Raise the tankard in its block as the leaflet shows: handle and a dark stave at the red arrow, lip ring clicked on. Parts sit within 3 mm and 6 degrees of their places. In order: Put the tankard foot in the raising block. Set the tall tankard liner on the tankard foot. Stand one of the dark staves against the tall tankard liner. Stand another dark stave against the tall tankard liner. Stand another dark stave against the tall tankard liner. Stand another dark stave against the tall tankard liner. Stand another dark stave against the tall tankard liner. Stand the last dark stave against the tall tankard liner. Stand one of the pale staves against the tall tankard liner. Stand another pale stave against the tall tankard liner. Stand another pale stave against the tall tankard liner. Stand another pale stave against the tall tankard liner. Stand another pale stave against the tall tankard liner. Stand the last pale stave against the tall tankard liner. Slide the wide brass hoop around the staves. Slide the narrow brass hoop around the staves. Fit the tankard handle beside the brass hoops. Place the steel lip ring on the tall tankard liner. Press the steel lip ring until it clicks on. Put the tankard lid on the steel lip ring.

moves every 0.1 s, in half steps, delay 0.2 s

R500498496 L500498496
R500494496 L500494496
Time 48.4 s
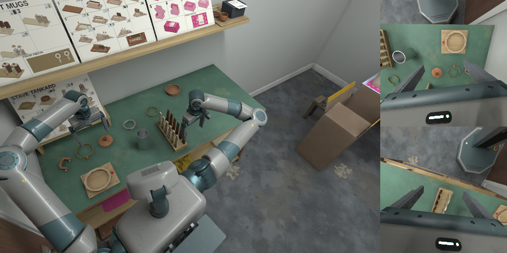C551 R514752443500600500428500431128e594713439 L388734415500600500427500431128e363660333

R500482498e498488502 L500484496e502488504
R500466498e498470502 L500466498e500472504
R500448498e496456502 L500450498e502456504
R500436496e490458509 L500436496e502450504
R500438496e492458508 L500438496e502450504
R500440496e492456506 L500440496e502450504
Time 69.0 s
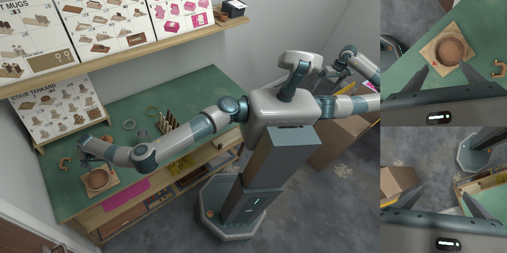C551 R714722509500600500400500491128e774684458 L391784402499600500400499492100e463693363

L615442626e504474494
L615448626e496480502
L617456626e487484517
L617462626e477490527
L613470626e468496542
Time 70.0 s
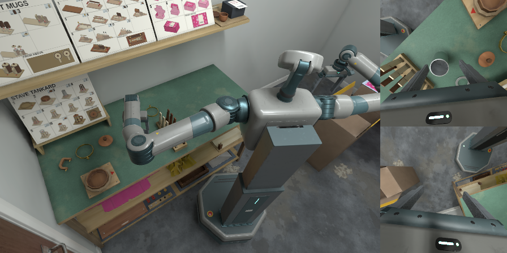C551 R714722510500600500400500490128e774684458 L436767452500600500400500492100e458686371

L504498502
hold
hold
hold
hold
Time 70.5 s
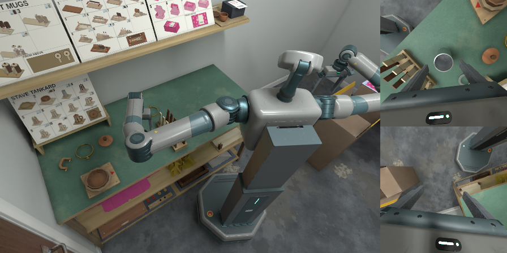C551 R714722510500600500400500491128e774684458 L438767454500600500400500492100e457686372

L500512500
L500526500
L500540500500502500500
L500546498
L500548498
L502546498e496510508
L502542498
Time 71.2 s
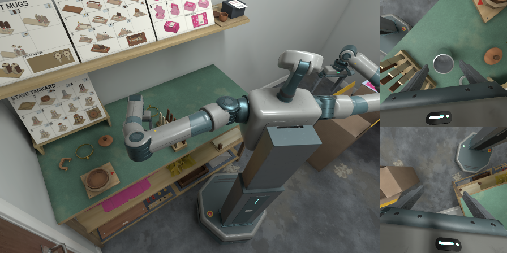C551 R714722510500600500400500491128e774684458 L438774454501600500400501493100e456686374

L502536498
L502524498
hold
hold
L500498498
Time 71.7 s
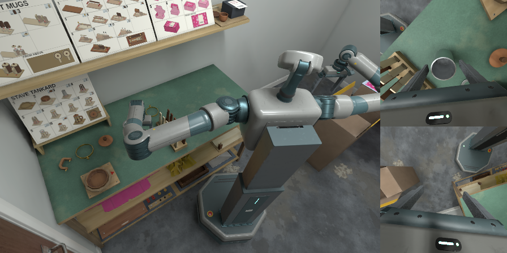C551 R714722510500600500400500491128e774684458 L438783454501600500400501493100e455687376

L500498498500500502460
L500498498500500502460
L500498498500500500460
L500498498500500500490
L500498498500500500490
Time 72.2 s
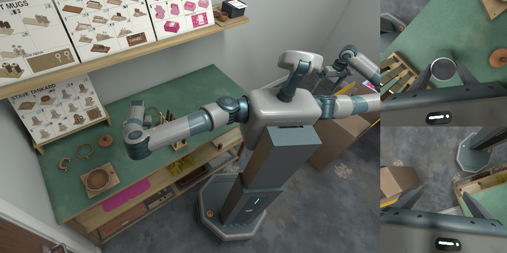C551 R714722510500600500400500491128e774684458 L438783454500600500400500493074e455687376

L502498498500500500490
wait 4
L498480496
L489464487
L462456458e522496463
L434458422e533494444
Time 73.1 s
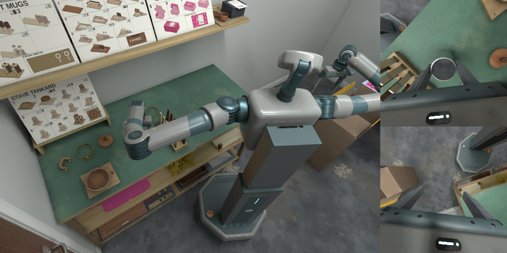C551 R714722510500600500400500490128e774684458 L438781454500600500400500493074e456687375

L408464393e541496436
L395466378e539494442
L389468374500498502500e534494456
L387470374e528494464
L389470372e517496477
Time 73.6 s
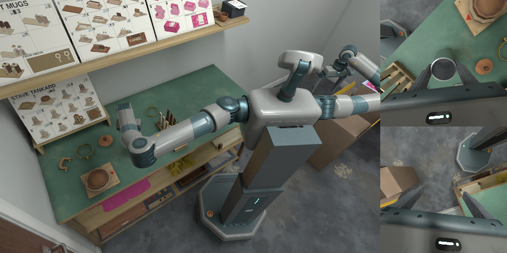C551 R714722509500600500400500491128e774684458 L421773436501600501400501493074e463686363

L389470372
L389470372
L389472374
L391480380
L402490389
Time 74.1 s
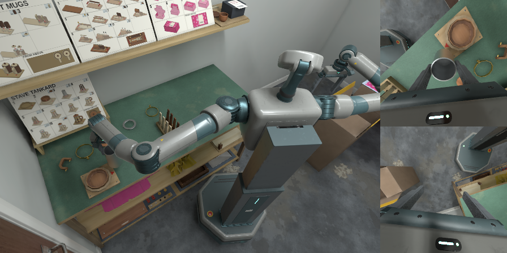C551 R714722510500600500400500491128e774683458 L397767409501600501400501493074e465685361

L427508418
L455522450
L481522479
hold
hold
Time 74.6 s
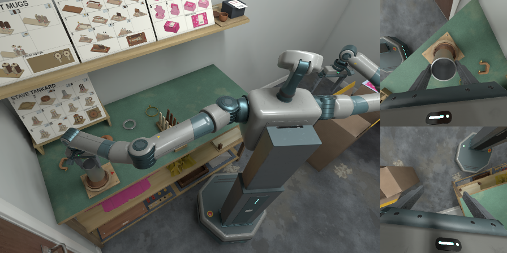C551 R714721509500600500400500491128e774683458 L380768390501600501400501492074e461688367

hold
hold
L502506500
L502518500
L502528502
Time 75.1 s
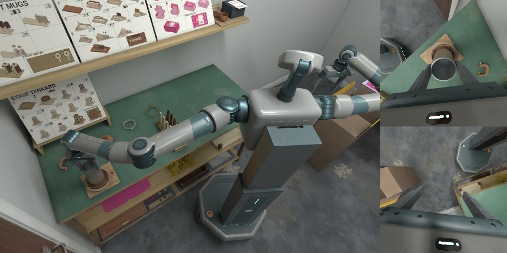C551 R714722510500600500400500490128e774683458 L380769389500600500400500492074e460688367

L502530502
L502526500
L504522500
L502518500
L502514500
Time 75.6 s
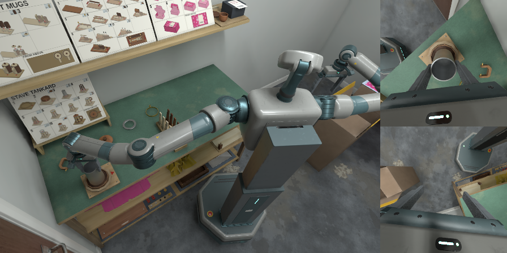C551 R714721510500600500400500490128e774683458 L380775390500600500400500492074e460691368

hold
hold
hold
L502500498500500500520
hold
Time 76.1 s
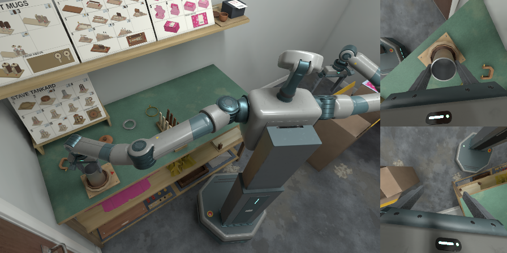C551 R714722510500600500400500491128e774683458 L380778390500600500400500492074e460692368

hold
L502498500
L502490500
L502474500
L502450500
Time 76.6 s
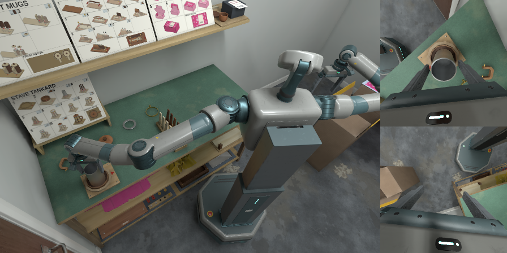C551 R714722510500600500400500491128e774683458 L380778390500600500400500492094e460692368

L502424500
L519416513500502500500
L544424540500508500500
L578444570500516500500e536470454
L601462595500522500500e538478454
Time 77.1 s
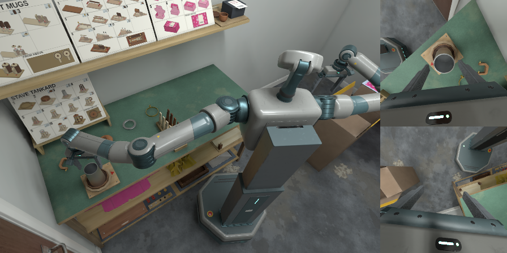C551 R714722510500600500400500491128e774683458 L382764392500600500400500494094e462685365

L618474608500524500500e536482458
L622478613500526500500e526482470
L625480615500526500500e513486485
L625480615500526500500e506488494
Re500496498 L625480615500526500500e494490508
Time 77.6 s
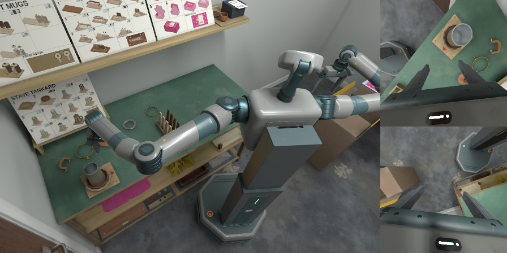C551 R714722510500600500400500491128e774684458 L406758414498600499401498511094e469680357

L625482615500526498500e483492521
L625482615500526498500e476496529
L625480617500526498500e464498544
L625480615500526498500e457498556
L625482615500526498500e448500575
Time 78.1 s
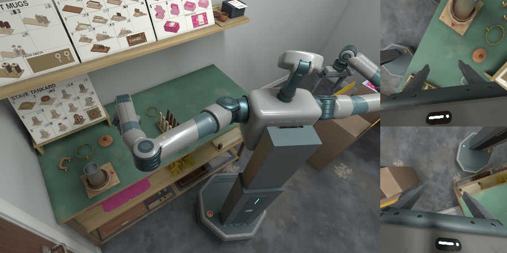C551 R714722510500600500400500491128e774684458 L432754439496600498405497530094e465678361

L623482615500526500500e443508585
L625482615498526500500e436512604
L623480615498526500500e433516624
L623480615498526498500
L622480613498526498500
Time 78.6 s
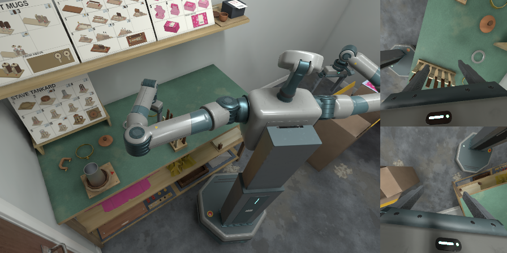C551 R714722510500600500400500491128e774684458 L459750463495600498412496548094e453679381

L624482613498526498500
L626482609500526500500
L630484605500526500500
L636484599498526500500
L639488592498526500500
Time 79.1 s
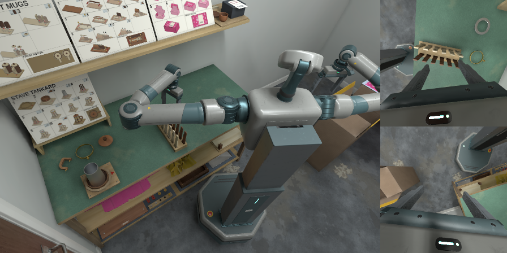C551 R714722510500600500400500490128e774683458 L485746488494600497423497564094e442684419

L643490586498526500500e528518717
L645492580498526500500
L648492574498526500500
L652494570498526500500
L654498566498526500500
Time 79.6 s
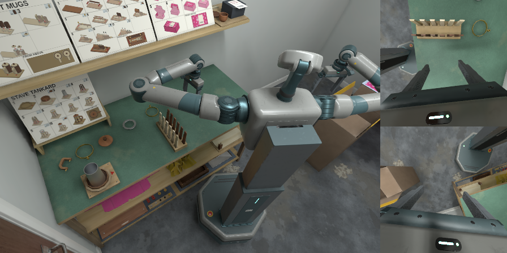C551 R714722510500600500400500490128e774684458 L516744507492600497437498577094e449688466

L656498564498524498500e610484672
L652498560498524498500e619474656
L643498556498522500500e618472634
L623498547500520500500
L592498537500516498500
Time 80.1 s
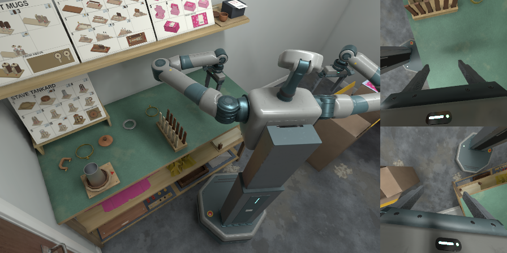C551 R714722510500600500400500490128e774683457 L549744521491599496452500588094e473686503

L555498521500510498500
L523500509
hold
hold
hold
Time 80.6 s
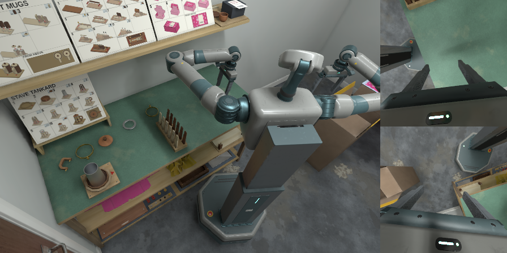C551 R714722510500600500400500490128e774683457 L562744526491599495459500591094e485685513

L500498498
hold
hold
L496498494
hold
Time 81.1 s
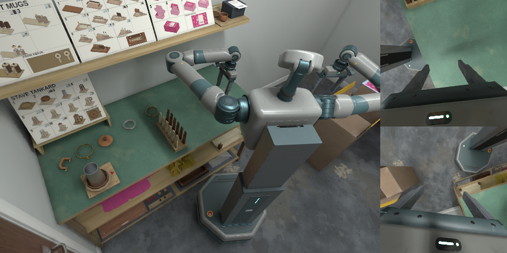C551 R714722510500600500400500491128e774683457 L562744526491599496459500591094e485685513

hold
hold
hold
B498502501
B492508503
B484516506
